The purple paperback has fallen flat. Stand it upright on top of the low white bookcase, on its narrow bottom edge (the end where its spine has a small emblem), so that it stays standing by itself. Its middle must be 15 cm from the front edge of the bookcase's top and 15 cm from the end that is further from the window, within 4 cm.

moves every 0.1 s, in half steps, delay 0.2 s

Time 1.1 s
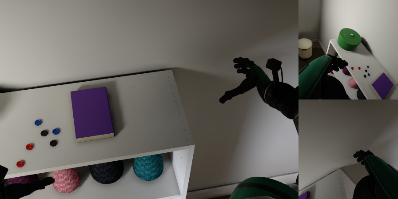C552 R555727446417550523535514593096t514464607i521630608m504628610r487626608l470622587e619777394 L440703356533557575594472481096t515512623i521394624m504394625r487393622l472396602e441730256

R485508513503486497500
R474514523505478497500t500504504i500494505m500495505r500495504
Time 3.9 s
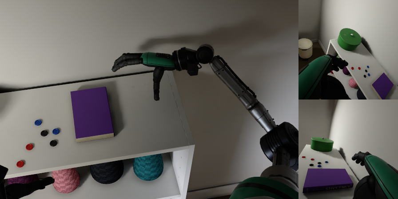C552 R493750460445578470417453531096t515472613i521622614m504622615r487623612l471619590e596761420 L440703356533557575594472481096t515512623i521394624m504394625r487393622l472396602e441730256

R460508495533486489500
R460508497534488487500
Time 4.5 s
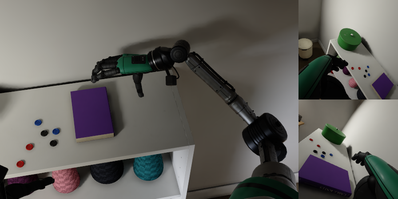C552 R479754460460591496409460497096t515472613i521622614m504622615r487623612l471619590e581757425 L440703356533557575594472481096t515512623i521394624m504394625r487393622l472396602e441730256

R466508497533490483500
R469506499528492484500
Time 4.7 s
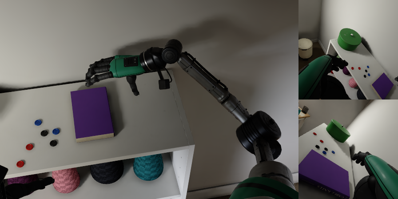C552 R476755460464593503407464491096t515472613i521622614m504622615r487623612l471619590e579757425 L440703356533557575594472481096t515512623i521394624m504394625r487393622l472396602e441730256

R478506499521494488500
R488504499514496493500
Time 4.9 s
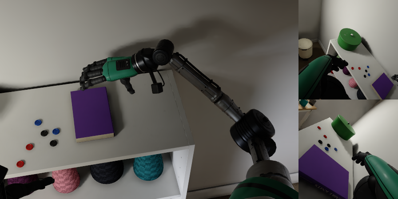C552 R472756460470594513405472484096t515472613i521622614m504622615r487623612l471619590e575755426 L440703356533557575594472481096t515512623i521394624m504394625r487393622l472396602e441730256

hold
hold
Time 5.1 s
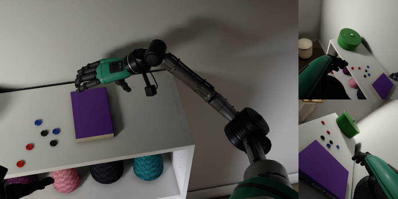C552 R470757460474594520405478479096t515472613i521622614m504622615r487623612l471619590e571754426 L440703356533557575594472481096t515512623i521394624m504394625r487393622l472396602e441730256

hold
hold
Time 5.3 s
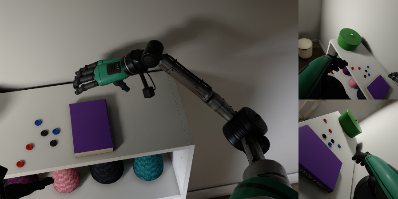C552 R469757460475594522405480478096t515472613i521622614m504622615r487623612l471619590e571754426 L440703356533557575594472481096t515512623i521394624m504394625r487393622l472396602e441730256

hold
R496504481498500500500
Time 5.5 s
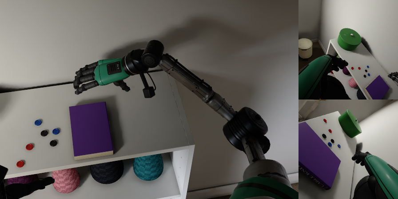C552 R469757460475594522405480478096t515472613i521622614m504622615r487623612l471619590e571754426 L440703356533557575594472481096t515512623i521394624m504394625r487393622l472396602e441730256

R490510461497500497500
R486516444490500492500
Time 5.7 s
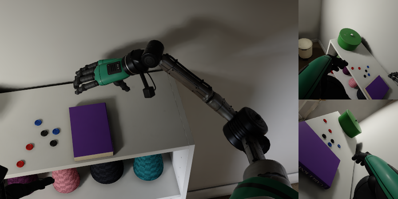C552 R469757460475594522405480478096t515472613i521622614m504622615r487623612l471619590e571754426 L440703356533557575594472481096t515512623i521394624m504394625r487393622l472396602e441730256

R482520434483500486500
R481522436478500481500
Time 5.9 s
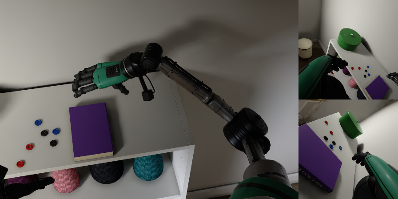C552 R468758456476595521404480478096t515472613i521622614m504622615r487623612l471619590e571755426 L440703356533557575594472481096t515512623i521394624m504394625r487393622l472396602e441730256

R481522447474500478500
R483522457471498475500
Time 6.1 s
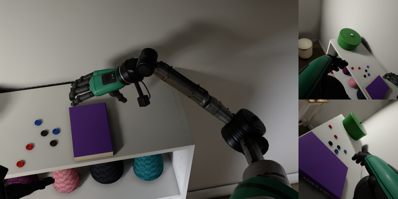C552 R467760449481597516404484479096t515472613i521622614m504622615r487623612l471619590e569756426 L440703356533557575594472481096t515512623i521394624m504394625r487393622l472396602e441730256

R485524464472498477500
R490528471481500485500
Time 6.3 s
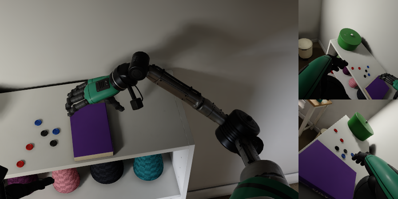C552 R465763442491599504402492481096t515472613i521622614m504622615r487623612l471619590e561755425 L440703356533557575594472481096t515512623i521394624m504394625r487393622l472396602e441730256

R495530476490500492500
R499524487
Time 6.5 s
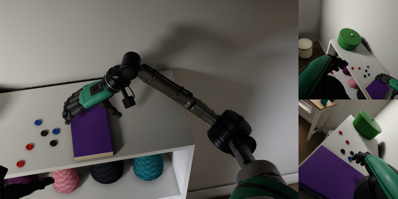C552 R464765439497600496402496480096t515472613i521622614m504622615r487623612l471619590e559755424 L440703356533557575594472481096t515512623i521394624m504394625r487393622l472396602e441730256

R501518494
hold
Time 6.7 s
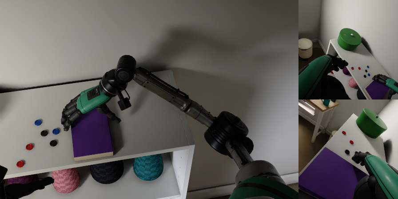C552 R463769436501600491402499480096t515472613i521622614m504622615r487623612l471619590e558757423 L440703356533557575594472481096t515512623i521394624m504394625r487393622l472396602e441730256

R500502500
hold
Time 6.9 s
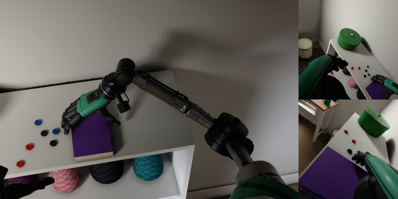C552 R463771435501600491402499480096t515472613i521622614m504622615r487623612l471619590e558757423 L440703356533557575594472481096t515512623i521394624m504394625r487393622l472396602e441730256

hold
Ri500497502m500498502r500497502
Rt500502502i500495504m500496504r500495504l501498502
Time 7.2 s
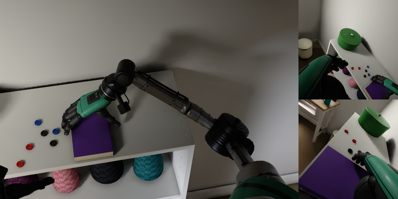C552 R463771435501600491402499480096t515472613i521621614m504622615r487623612l471619590e558757423 L440703356533557575594472481096t515512623i521394624m504394625r487393622l472396602e441730256

Rm500495504r500495504
Ri500495503m500495503r500495504l501498503
Rt500502501i500494504m500494504r500494504l500497503
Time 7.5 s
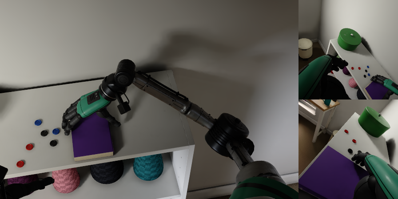C552 R463771435501600491402499480096t515473614i521619616m504620617r487620613l471618591e558757423 L440703356533557575594472481096t515512623i521394624m504394625r487393622l472396602e441730256

Rt500503501i500494503m500495503r500494504l500496504
Rt500504502i501500500m500495503r500493503l500495504
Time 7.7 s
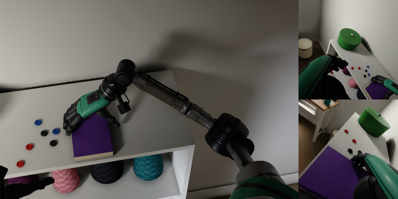C552 R463771435501600491402499480096t515474616i521616618m504616620r488617616l472617592e558757423 L440703356533557575594472481096t515512623i521394624m504394625r487393622l472396602e441730256

Rt500504502i500501499m500494503r500493503l500495504
Rt500504503m500495503r500494502
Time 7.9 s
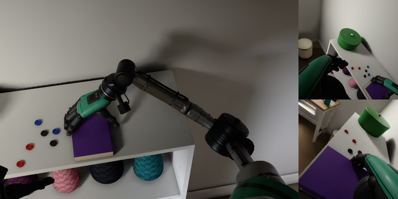C552 R463771435501600491402499480096t515476616i521614620m504614622r488613618l472614595e558757423 L440703356533557575594472481096t515512623i521394624m504394625r487393622l472396602e441730256

Rt500504502m500495502r500501500l500496503
Rt500503502m500494501r500502499l500494504
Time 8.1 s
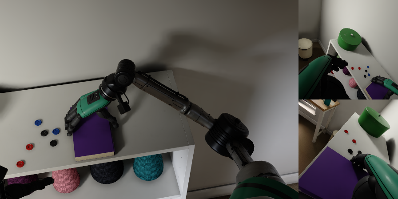C552 R463771435501600491402499480096t515479618i521615619m504610624r488609620l472610598e558757423 L440703356533557575594472481096t515512623i521394624m504394625r487393622l472396602e441730256

Rt500505503m500494501l500493504
Rt500504501i500497501m500498500r500499500l500497502
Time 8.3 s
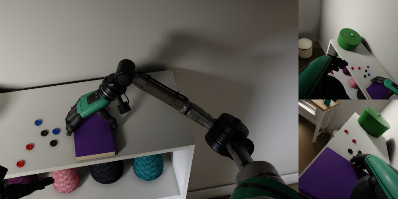C552 R463771435501600491402499480096t515481619i521615619m504608625r488608621l472609599e558757423 L440703356533557575594472481096t515512623i521394624m504394625r487393622l472396602e441730256

Rt500513504i500493503m500497501
Rt500522505i500489504m500494501r500498501
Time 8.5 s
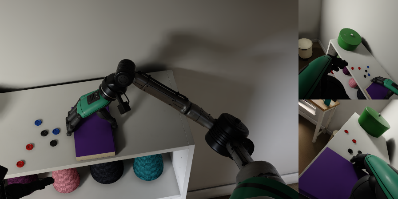C552 R463771435501600491402499480096t515481620i521615619m504606625r488610620l472603603e558757423 L440703356533557575594472481096t515512623i521394624m504394625r487393622l472396602e441730256

Rt499521504i500490503m500492501r500498501
Rt499520504i500491503m500488502r500497501l500499501
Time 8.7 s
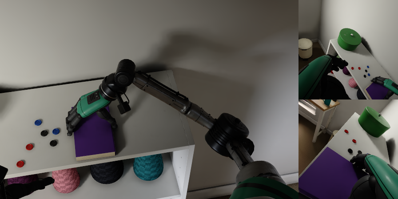C552 R463771435501600491402499480096t516483620i521612620m504607625r488609620l472604603e558757423 L440703356533557575594472481096t515512623i521394624m504394625r487393622l472396602e441730256

Rm500487502r500496501
Ri500490503m501486502
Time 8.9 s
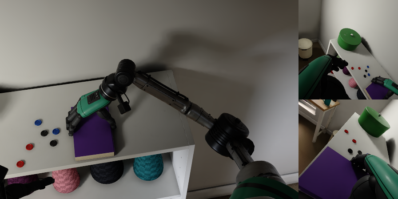C552 R463771435501600491402499480096t516487622i521610621m504609625r487610620l472604602e558757423 L440703356533557575594472481096t515512623i521394624m504394625r487393622l472396602e441730256

hold
hold
R502480500504502501500
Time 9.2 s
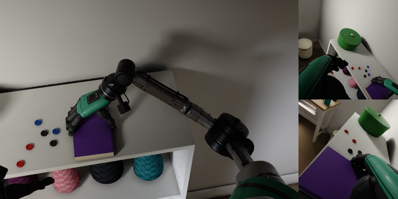C552 R463771435501600491402499480096t516487622i521610621m504609625r487609620l472603603e558757423 L440703356533557575594472481096t515512623i521394624m504394625r487393622l472396602e441730256

R505460503510502500500
R513448505520504502500t497518503
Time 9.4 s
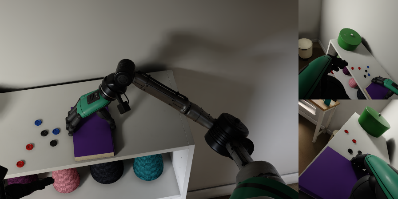C552 R463771435501600491402500481096t516487622i521610621m504609625r487609620l472603603e558757423 L440703356533557575594472481096t515512623i521394624m504394625r487393622l472396602e441730256

R521450505531504501500
R525454506534506502500
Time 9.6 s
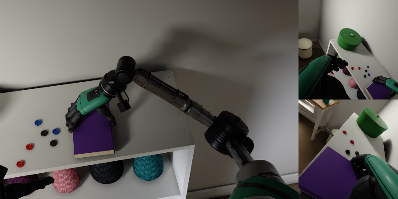C552 R464765436501600499402501482096t516487622i521610621m504609625r487609620l472603603e559755424 L440703356533557575594472481096t515512623i521394624m504394625r487393622l472396602e441730256

R525458508535506500500
R523464507535506500500
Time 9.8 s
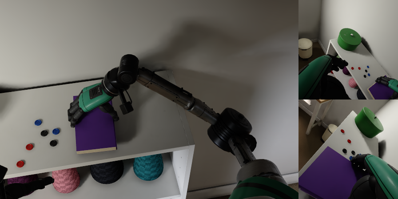C552 R466761437501600509401502484096t516487622i521610621m504609625r487609620l472603603e560754425 L440703356533557575594472481096t515512623i521394624m504394625r487393622l472396602e441730256

R523466509537506500500t496517502r501496501e525478510
R523472507537506500500
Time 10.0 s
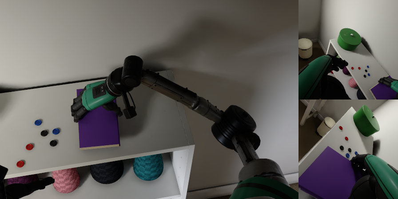C552 R469756439501597525401505487096t516487622i521610621m504609625r487609620l472603603e563751426 L440703356533557575594472481096t515512623i521394624m504394625r487393622l472396602e441730256

R523472507535506500500
R523476507535506500500t495515502i500489504m501484502
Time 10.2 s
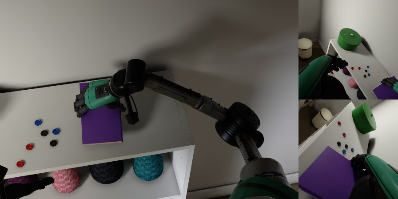C552 R471754440502594535401506490096t516487622i521611621m504610625r488610620l472603603e565750427 L440703356533557575594472481096t515512623i521394624m504394625r487393622l472396602e441730256

R525478508535506500500
R523482507537506500500
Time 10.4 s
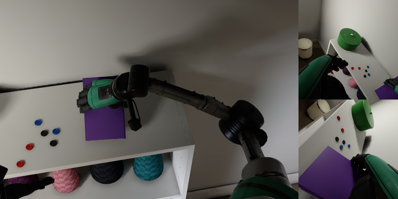C552 R474751442503587549400508494096t516488623i521611620m504610625r488610620l472603603e568748428 L440703356533557575594472481096t515512623i521394624m504394625r487393622l472396602e441730256

R523484509537506500500
R523488509535506500500
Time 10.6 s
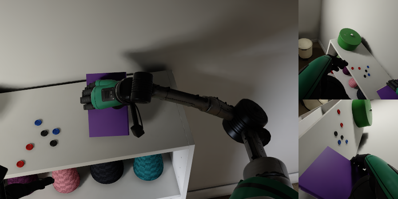C552 R476749443504582558400508496096t516487622i521611621m504610625r488610620l472603603e569747428 L440703356533557575594472481096t515512623i521394624m504394625r487393622l472396602e441730256

R523490509535508500500
R523494509535508500500
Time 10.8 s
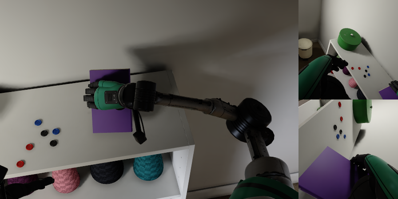C552 R479747444506573568400509499096t516487622i522611621m504610625r488610620l472603603e572747428 L440703356533557575594472481096t515512623i521394624m504394625r487393622l472396602e441730256

R523496509535506500500
R524500512537506500500t495514502r500494502
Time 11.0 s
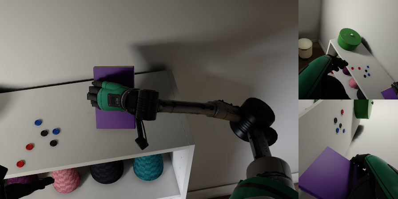C552 R481746446508564577400508504096t516487622i522611621m504610625r488610620l472603603e574746428 L440703356533557575594472481096t515512623i521394624m504394625r487393622l472396602e441730256

R522502511537506500500
R522506511535506500500
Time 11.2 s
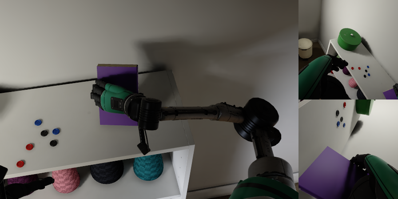C552 R484745447510553584401508507096t516487622i522611621m505610625r488610620l472603603e577746428 L440703356533557575594472481096t515512623i521394624m504394625r487393622l472396602e441730256

R522508511535506500500
R522512511537506500500
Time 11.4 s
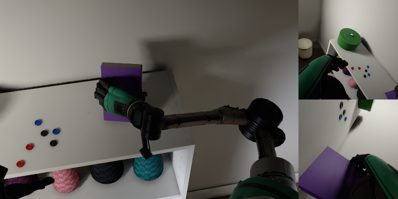C552 R486746449512541590401507510096t516487622i522611621m505609625r488610620l472603603e580746428 L440703356533557575594472481096t515512623i521394624m504394625r487393622l472396602e441730256

R522514511535506500500
R518516510529506500500
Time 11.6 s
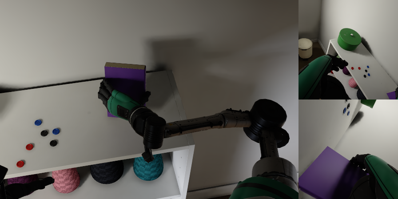C552 R489746451514529595401505513096t516487622i522610621m505609625r488609620l472603603e583747428 L440703356533557575594472481096t515512623i521394624m504394625r487393622l472396602e441730256

R515514507522504501500
R509508504514502501500
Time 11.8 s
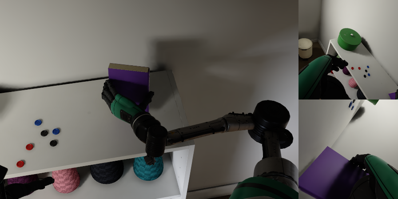C552 R491748452516517597401504516096t516487622i522610621m505609625r488609620l472603603e585747427 L440703356533557575594472481096t515512623i521394624m504394625r487393622l472396602e441730256

hold
hold
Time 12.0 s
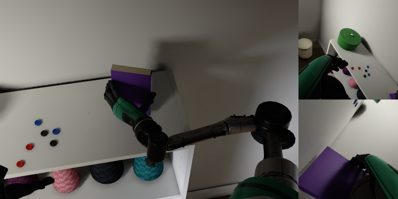C552 R492749453517510598401502517096t516487622i522610621m505609625r488609620l472603603e587748427 L440703356533557575594472481096t515512623i521394624m504394625r487393622l472396602e441730256

hold
R500504500
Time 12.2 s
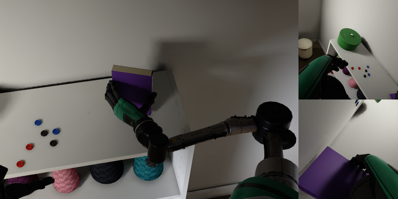C552 R493749453517509598402502517096t516487622i522610621m505609625r488609620l472603603e588748427 L440703356533557575594472481096t515512623i521394624m504394625r487393622l472396602e441730256

R500510500
R500512500
R500510500498500500500t496514502i499488503m500484502r500493502
